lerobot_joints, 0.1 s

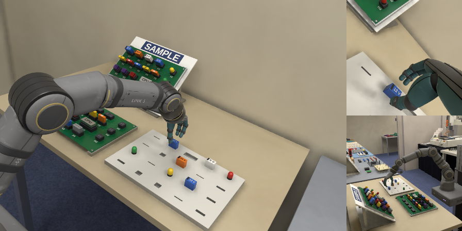R joints 23 29 12 80 5 35 -18, 612 -103 41, 1 0 -100, 100 0 1, 35, tips 12 16 105, 20 63 105, 6 63 105. Torso joints 427. Base. Camera -52 -471 581, 74 43 -52, 57 -81 14
{"j1.pos": 23.0, "j2.pos": 29.0, "j3.pos": 11.7, "j4.pos": 80.4, "j5.pos": 5.1, "j6.pos": 34.8, "j7.pos": -17.8, "grip.pos": 43, "thumb_x.pos": 12.3, "thumb_y.pos": 16.0, "thumb_z.pos": 104.8, "index_x.pos": 19.8, "index_y.pos": 63.3, "index_z.pos": 105.1, "middle_x.pos": 5.6, "middle_y.pos": 63.0, "middle_z.pos": 105.5, "t1.pos": 426.9, "forward.pos": 0.0, "left.pos": 0.0, "turn_left.pos": 0.0}

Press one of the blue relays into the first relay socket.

{"j1.pos": 22.9, "j2.pos": 29.1, "j3.pos": 11.7, "j4.pos": 80.3, "j5.pos": 5.0, "j6.pos": 34.8, "j7.pos": -17.7, "grip.pos": 44, "thumb_x.pos": 12.4, "thumb_y.pos": 15.7, "thumb_z.pos": 104.8, "index_x.pos": 19.8, "index_y.pos": 63.8, "index_z.pos": 105.1, "middle_x.pos": 5.6, "middle_y.pos": 62.7, "middle_z.pos": 105.4, "t1.pos": 426.9, "forward.pos": 0.1, "left.pos": 0.0, "turn_left.pos": 0.0}
